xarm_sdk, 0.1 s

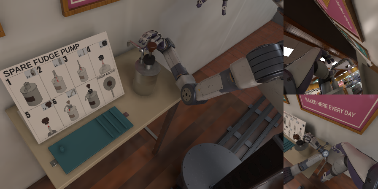R 476 149 356, -33 32 -89, 80 60 -8, 96, tips 15 -12 123, 21 106 124, 4 106 125, -13 107 122, -28 104 102. L 452 463 213, -51 86 -4, 1 -4 -100, 27, tips 15 -26 125, 24 -68 126, 6 -68 125, -10 -41 64, -22 -40 58. Base. Camera -247 801 796, 57 -31 -76, -34 -93 13
right.set_servo_cartesian([475.7, 149.5, 355.6, -174.8, -27.2, 124.4])
right.set_gripper_position(850)
right.move_thumb(15.0, -12.0, 123.1)
right.move_index(21.1, 105.7, 124.2)
right.move_middle(4.0, 106.3, 125.3)
right.move_ring(-12.5, 106.7, 121.6)
right.move_little(-28.1, 104.4, 102.2)
left.set_servo_cartesian([452.2, 462.8, 213.2, -92.2, 0.9, 30.4])
left.set_gripper_position(236)
left.move_thumb(15.2, -25.9, 124.5)
left.move_index(24.0, -67.6, 125.9)
left.move_middle(6.3, -67.7, 125.3)
left.move_ring(-10.0, -40.9, 64.0)
left.move_little(-21.7, -39.6, 57.8)
base.move(0.0, 0.0, 0.0)

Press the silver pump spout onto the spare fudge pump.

right.set_servo_cartesian([475.9, 149.1, 355.4, -174.8, -27.3, 124.4])
left.set_servo_cartesian([457.7, 433.0, 230.2, -92.1, 0.9, 30.4])
left.set_gripper_position(289)
left.move_thumb(15.2, -21.9, 124.5)
left.move_index(24.0, -71.6, 125.9)
left.move_middle(6.3, -71.7, 125.3)
left.move_ring(-10.0, -40.6, 65.4)
left.move_little(-21.3, -39.2, 58.7)
base.move(0.1, 0.0, 0.0)
